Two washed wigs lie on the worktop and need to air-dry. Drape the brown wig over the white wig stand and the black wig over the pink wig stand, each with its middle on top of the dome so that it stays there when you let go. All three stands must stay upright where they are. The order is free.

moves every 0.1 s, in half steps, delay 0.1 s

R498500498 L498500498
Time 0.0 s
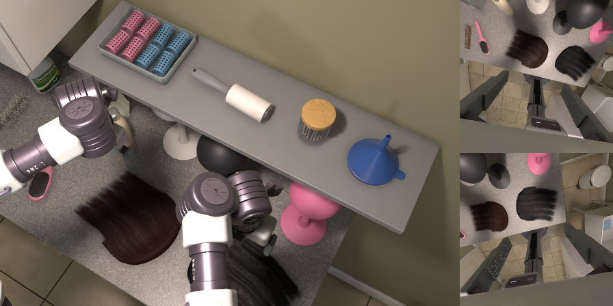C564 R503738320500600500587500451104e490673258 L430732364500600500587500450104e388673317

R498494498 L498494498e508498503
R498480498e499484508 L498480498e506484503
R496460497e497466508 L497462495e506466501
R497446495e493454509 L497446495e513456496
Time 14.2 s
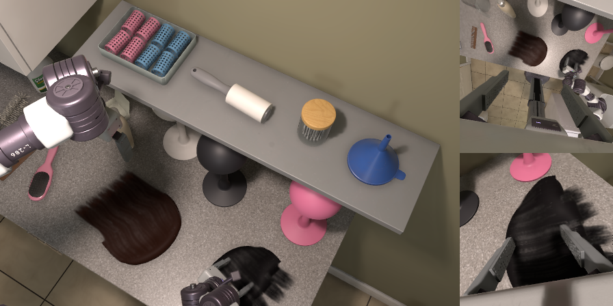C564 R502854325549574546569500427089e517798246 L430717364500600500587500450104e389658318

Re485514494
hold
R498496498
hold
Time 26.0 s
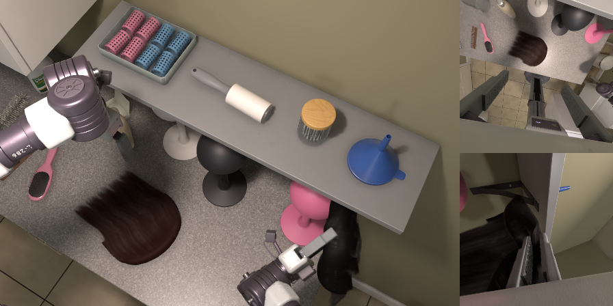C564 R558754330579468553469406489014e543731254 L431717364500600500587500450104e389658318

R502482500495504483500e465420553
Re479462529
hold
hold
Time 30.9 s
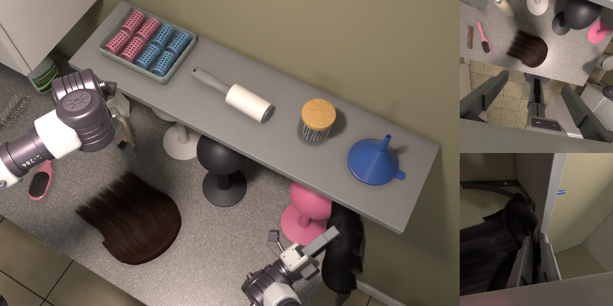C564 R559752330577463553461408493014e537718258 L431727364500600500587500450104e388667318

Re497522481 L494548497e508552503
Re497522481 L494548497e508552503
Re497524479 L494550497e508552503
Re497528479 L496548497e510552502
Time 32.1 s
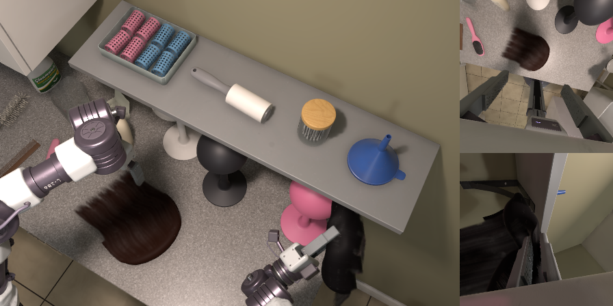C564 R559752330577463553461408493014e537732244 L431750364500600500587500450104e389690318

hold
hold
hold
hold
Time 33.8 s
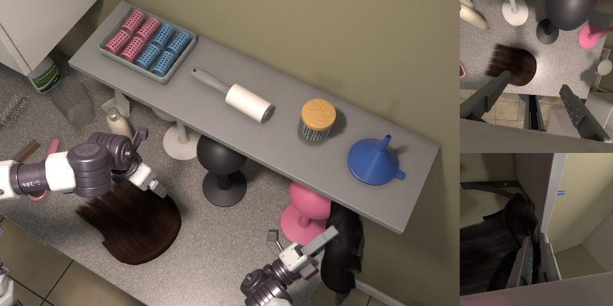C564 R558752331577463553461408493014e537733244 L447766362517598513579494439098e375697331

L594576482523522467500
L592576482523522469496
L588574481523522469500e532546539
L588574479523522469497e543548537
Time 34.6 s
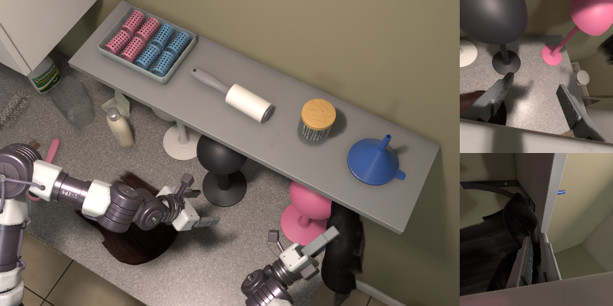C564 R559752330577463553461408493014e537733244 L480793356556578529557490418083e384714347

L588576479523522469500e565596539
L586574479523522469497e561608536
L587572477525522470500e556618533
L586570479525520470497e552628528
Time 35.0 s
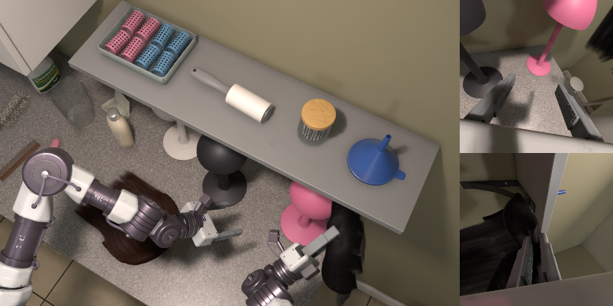C564 R559752330577463553461408493014e537733244 L500808352575559530542493409077e396730354

L585562487520518473500e548622520
L585552501518514475497e545606507
L587538516514510478500e550590494
L588528530511506481500e555578482
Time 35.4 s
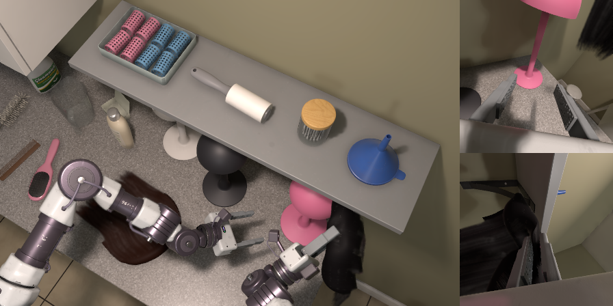C564 R559752330577463553461408493014e537733244 L517820351587541528531499405071e406751357

L591516539506502485500e554566476
L590512543506500485495e553572474
Re496496510 L590514543504500485500e556578466
L587514542504500486495e557582458
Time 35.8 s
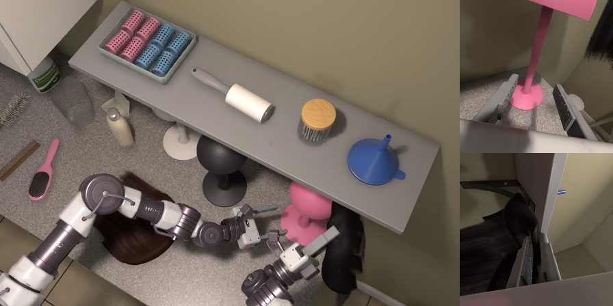C564 R559752330577463553461408493014e537733244 L535824358591531529530500405066e415764354

L581510537504502488500e556578452
L572506532505500493494e553572448
L559502523e551558445
L550498516502500498493e551546443
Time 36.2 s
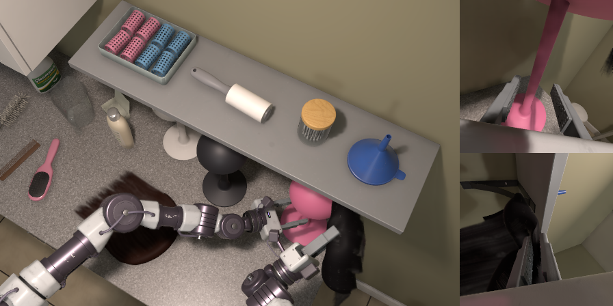C564 R559752330577463553461408493014e537733244 L551826366592525529530500405056e425778346

L546496513e553540433
L541498510e552548429
L524498504e537536447
Le519518471
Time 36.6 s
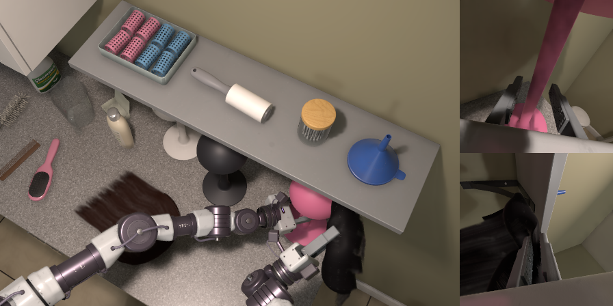C564 R559752330577463553461408493014e537733244 L559826368593524529530500404050e434785335

L496496499
L494496497500500500488
hold
hold
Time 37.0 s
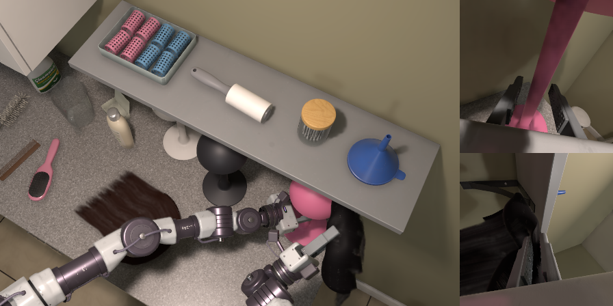C564 R559752330577463553461408493014e537733244 L561826369593524529530500405046e436787333

hold
L492496497500500498488
hold
L492496499
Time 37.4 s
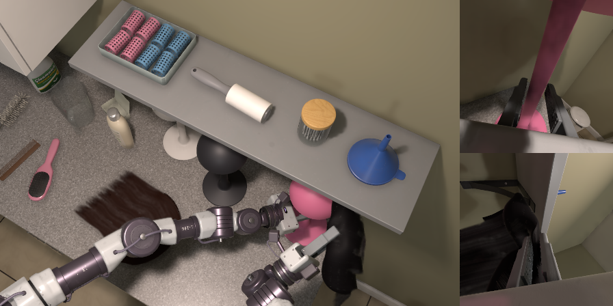C564 R559752330577463553461408493014e537733244 L561826368593524529530500404030e436787332

hold
L494496497500500500488
hold
hold
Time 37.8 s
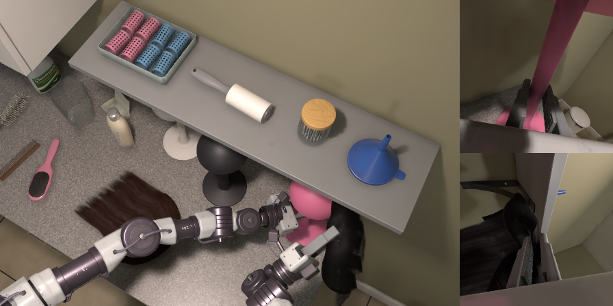C564 R559752330577463553461408493014e537733244 L561826369593524529530500405023e435787333

hold
hold
L492496497500500500490
hold
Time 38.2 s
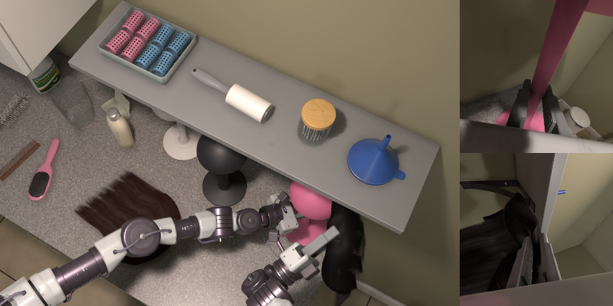C564 R559752330577463553461408493014e537733244 L561826369593524529530500405022e435787333

hold
hold
hold
hold
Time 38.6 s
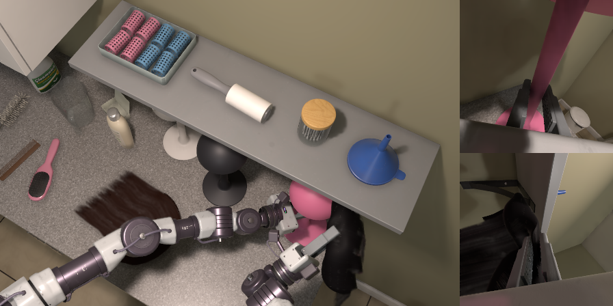C564 R559752330577463553461408493014e537733244 L561826369593524529530500405022e435787333

hold
R504502529497500504500
R513508559496500512500
R520512580493500517500
R519514582493500519500
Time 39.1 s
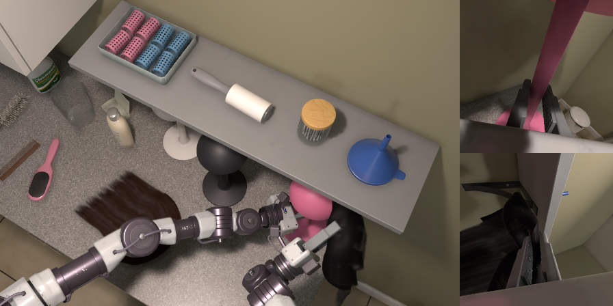C564 R560753333577465553463407493014e537734246 L561826368593524529530500405022e435787333

R518510582493498517500
R516508579496498514500
R514506579496498510500
R512506579496500510500
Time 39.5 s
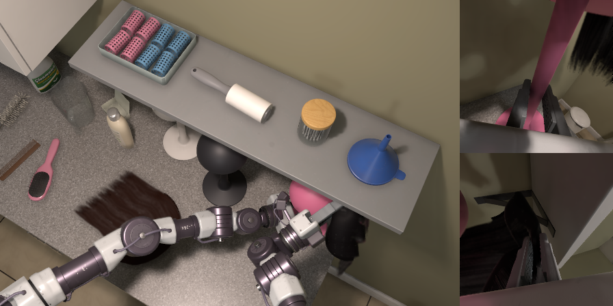C564 R565755349581476553474403497014e538740254 L561826369593524529530500405022e435787333

R510506578496500510500
R503506571497498508500
R487504555497498508500 L494496497
R469502540499498508500
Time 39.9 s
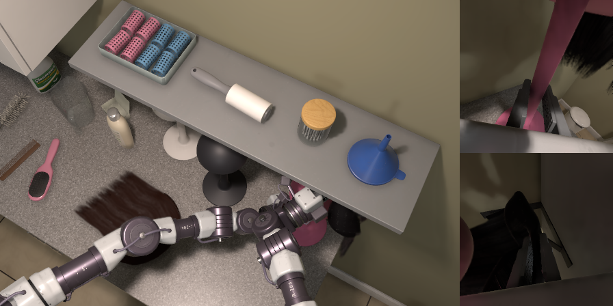C564 R569758365583483553480402499014e535744265 L561826369593524529530500405022e435787333

R456504523499500508500
R447506518499500508500
R445506514498500510500
R445506514498500510500
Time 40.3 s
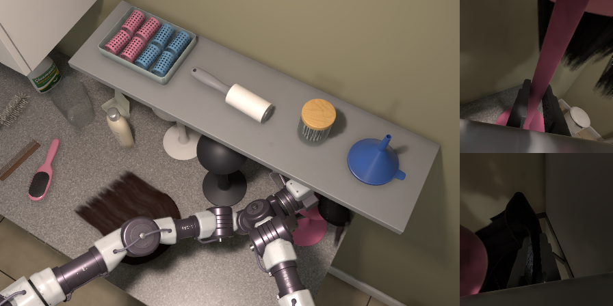C564 R562759372583488554486401500014e533751270 L561826369593524529530500405022e435787333

R445506514500502512500
R445508514500502514500
R447512512503502517500
R447512512505500519500
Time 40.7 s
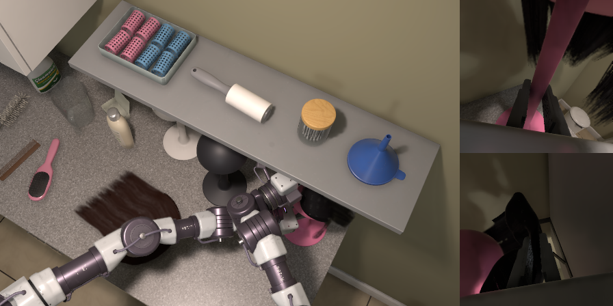C564 R553761375584496553494400501014e532763276 L561826369593524529530500405022e435787333

R454514511506500523500
R463514506508502528500
R475520504511502530500
R484522501515500533500
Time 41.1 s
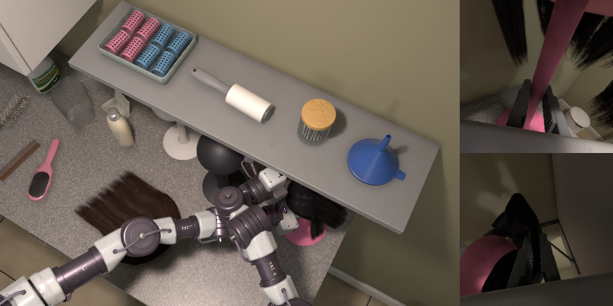C564 R545764377584507553510401497013e527775283 L561826369593524529530500405022e435787333

R490524498517500535500
R492524497518500537490
R494522499518500537500
R494520501518500537500
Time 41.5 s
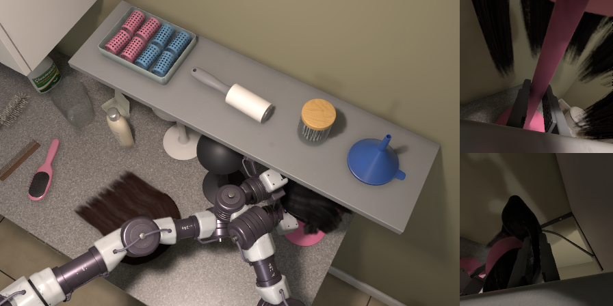C564 R544768377582519554529405489013e523785285 L561826369593524529530500405022e436787333

R494516501516498537500
R492514499516498537500
R492510499518498537500
R494508499518498537500
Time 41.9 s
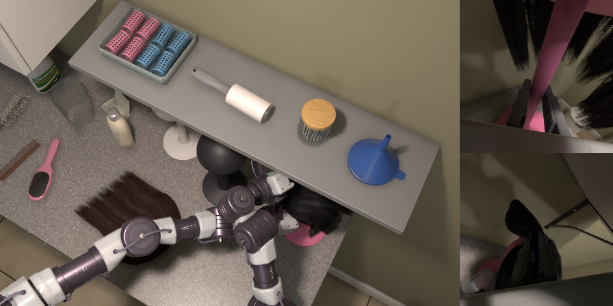C564 R543773378574534558555419478010e518795287 L561826369593524529530500405022e436787333

R494506501518498537500
R494506501518496537500
R492504501518496537500
R494502499518496537500
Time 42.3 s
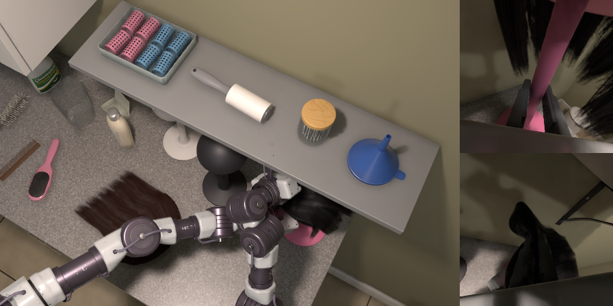C564 R543774378564543563571436472010e510802291 L561826369593524529530500405022e436787332

R492498501520494538500
R492498501521494536500
R492498501519494535500
R494498501519494535500
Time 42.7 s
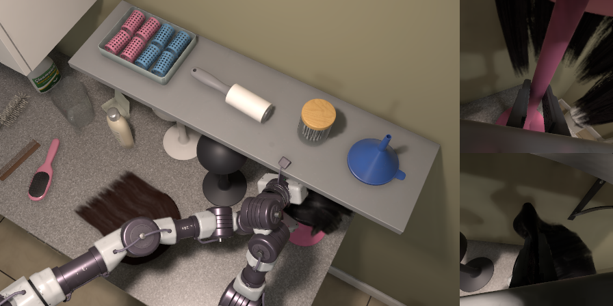C564 R542775378550549571586459468010e500806296 L561826369593524529530500405022e436787332

R494498501518494537500
R494498501519494535500
R494498501512496524500
R494498499
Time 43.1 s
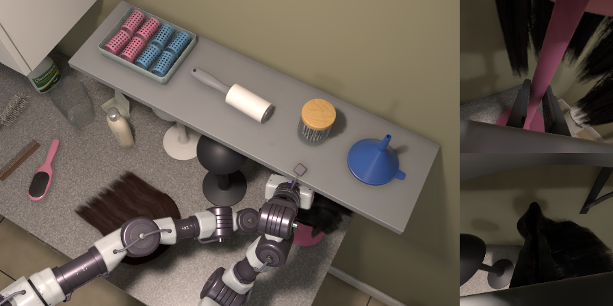C564 R542776379533550580594487469010e489805303 L561826369593524529530500405022e436787332

hold
hold
hold
hold
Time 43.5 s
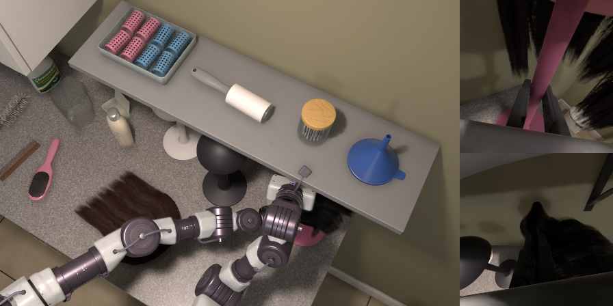C564 R541776379530550581595492470009e487804304 L561826369593524529530500405022e436787332

hold
R494498499
hold
hold
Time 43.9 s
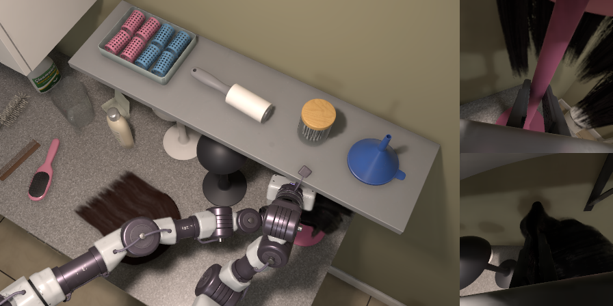C564 R541776379530550581595492470009e487804304 L561826369593524529530500405022e436787332

hold
hold
hold
hold
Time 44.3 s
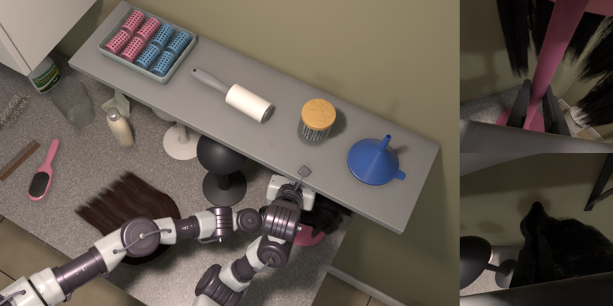C564 R541776379530550581595492470009e487804304 L561826369593524529530500405022e436787332

hold
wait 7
R490502500
R484506501
R479510503
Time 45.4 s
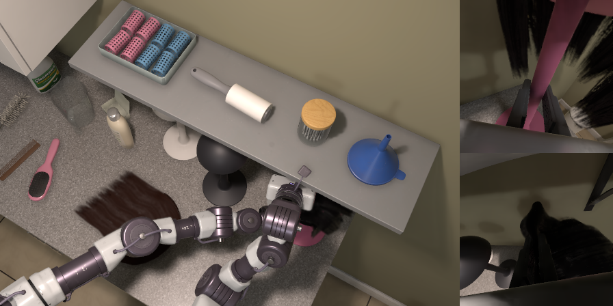C564 R541776379530550581595492470009e487804304 L561826369593524529530500405022e436787332

R480512501500500502500
R482514501498500502500
R484516499493500503500
R486518500491500505500
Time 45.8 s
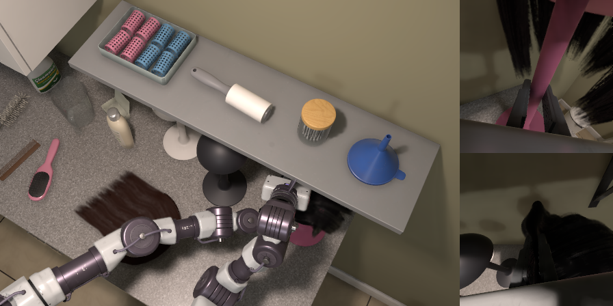C564 R538778380530550581595493469009e485807303 L561826369593524529530500405022e436787332

R488518500491500505500
R490510498493500503500
R494504499
hold
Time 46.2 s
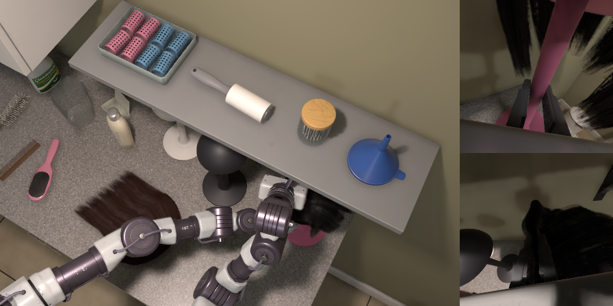C564 R536782380529555578595493470009e486807303 L561826369593524529530500405022e436787332

hold
hold
hold
hold
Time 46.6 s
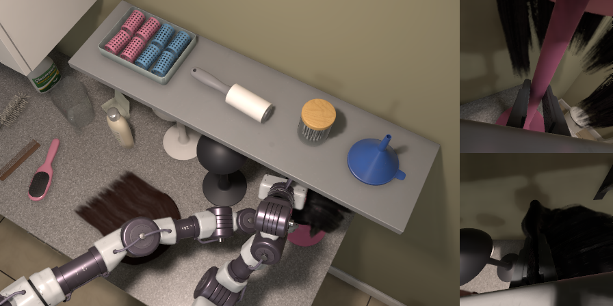C564 R536782380529556578595493470009e486807303 L561826369593524529530500405022e436787332

hold
hold
hold
hold
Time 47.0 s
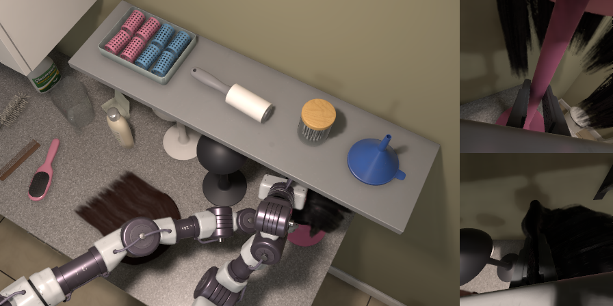C564 R536782380529556578595493470009e486807303 L561826369593524529530500405022e436787332

hold
hold
hold
hold
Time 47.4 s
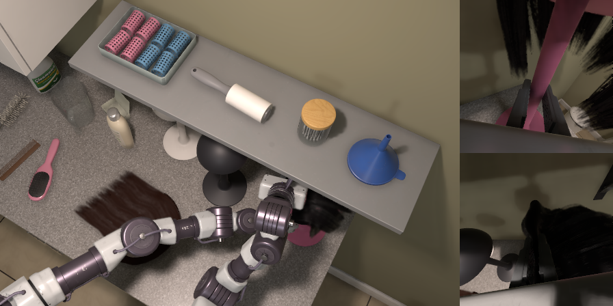C564 R536782380529556578595493470009e486807303 L561826369593524529530500405022e436787332

hold
hold
hold
hold
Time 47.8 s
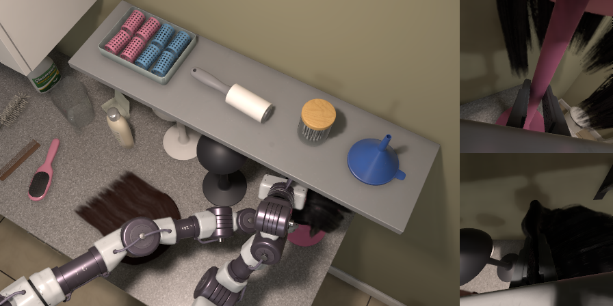C564 R536782380529556578595493470009e486807303 L561826369593524529530500405022e436787332

hold
hold
hold
R494498499502500502513
R492498499
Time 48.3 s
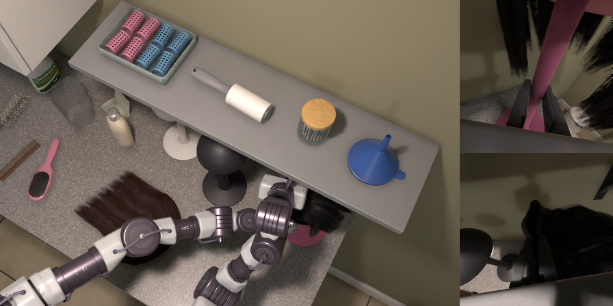C564 R536782380529556578595493470011e486807303 L561826369593524529530500405022e436787332

hold
hold
Re511510492
hold
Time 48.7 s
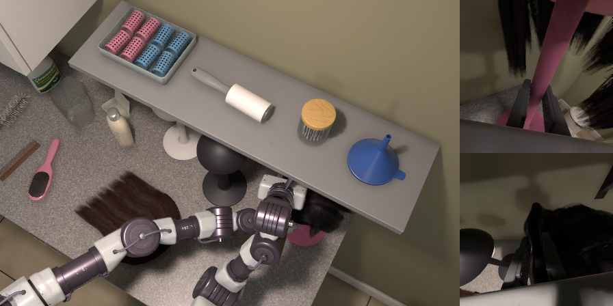C564 R536782380528555578595494470023e485807303 L561826369593524529530500405022e436787332

hold
Re513504492
hold
hold
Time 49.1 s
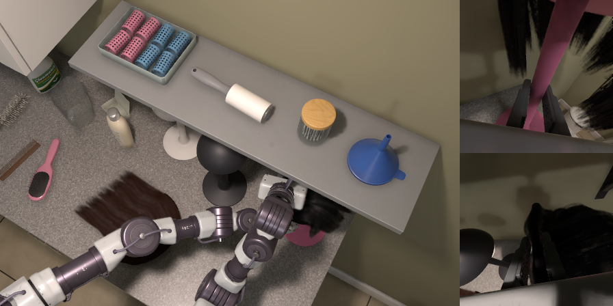C564 R536782380528555578595494470023e486809302 L561826369593524529530500405022e436787333

Re515496496
hold
Re518488499
R494498499500502500522
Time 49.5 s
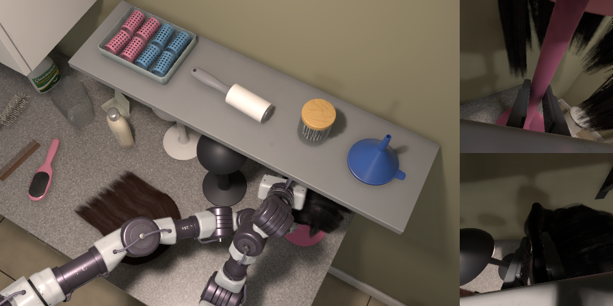C564 R536782380528555578595494470023e489809301 L561826369593524529530500405022e436787332

R488496498
R484496499
R484494499
R486496500
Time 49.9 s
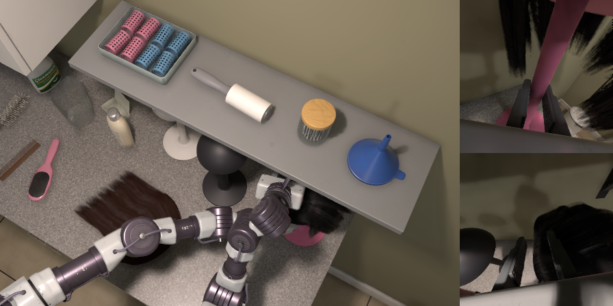C564 R534782380529555578595494469043e491808300 L561826369593524529530500405022e436787333

R488496498
R485494494
R484484485
R481476479
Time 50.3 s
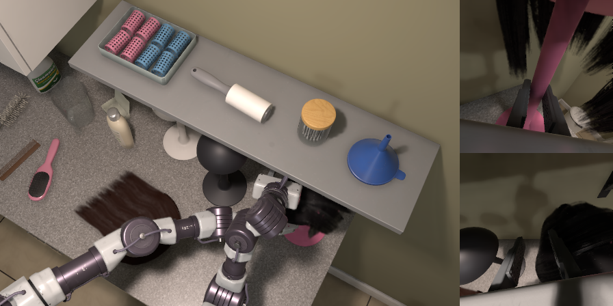C564 R532781380529555578595494469045e491809300 L561826369593524529530500405022e436787333

R480472473
R480470471
R481468467502498500500
R481466454510498500500
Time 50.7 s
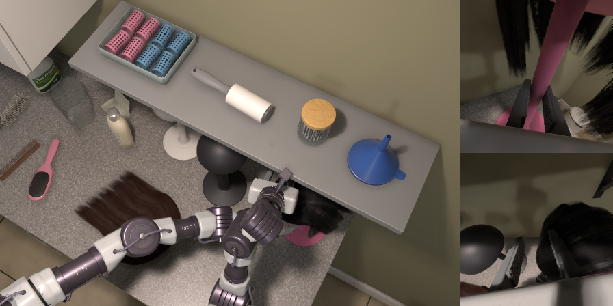C564 R529777375529555578595494469045e495808298 L561826369593524529530500405022e436787333

R482464434523496497500
R484460419535496495500
R486456411539494494500
R484456408539494494500
